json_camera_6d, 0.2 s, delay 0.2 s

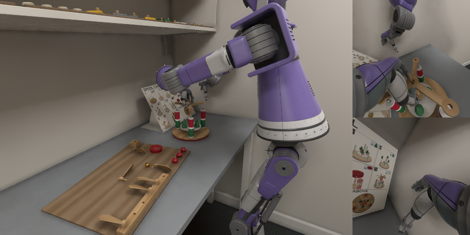R 198 -168 1455, -1 72 69, -13 -69 71, 96, tips 15 -12 123, 21 106 124, 4 106 125, -13 107 122. L 76 -65 1180, 26 95 14, -57 27 -78, 18, tips 18 -24 107, 17 -68 108, 6 -44 65, -11 -42 57. Base. Camera 501, -4 -94 -33
{"right": {"position": [0.198, -0.168, 1.455], "rotation": [-0.991, 0.083, -0.104, -0.132, -0.688, 0.713], "gripper": 0.096, "thumb": [0.015, -0.012, 0.123], "index": [0.021, 0.106, 0.124], "middle": [0.004, 0.106, 0.125], "ring": [-0.013, 0.107, 0.122]}, "left": {"position": [0.076, -0.065, 1.180], "rotation": [0.781, -0.122, -0.613, -0.567, 0.273, -0.777], "gripper": 0.018, "thumb": [0.018, -0.024, 0.107], "index": [0.017, -0.068, 0.108], "middle": [0.006, -0.044, 0.065], "ring": [-0.011, -0.042, 0.057]}, "base": [0.000, 0.000, 0.000]}

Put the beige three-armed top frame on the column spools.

{"right": {"position": [0.198, -0.168, 1.455], "rotation": [-0.991, 0.084, -0.103, -0.133, -0.688, 0.713], "gripper": 0.096, "thumb": [0.015, -0.012, 0.123], "index": [0.021, 0.106, 0.124], "middle": [0.004, 0.106, 0.125], "ring": [-0.013, 0.107, 0.122]}, "left": {"position": [0.077, -0.058, 1.183], "rotation": [0.765, -0.119, -0.633, -0.585, 0.280, -0.761], "gripper": 0.003, "thumb": [0.017, -0.026, 0.106], "index": [0.018, -0.064, 0.107], "middle": [0.006, -0.044, 0.065], "ring": [-0.011, -0.043, 0.057]}, "base": [0.000, 0.000, 0.000]}
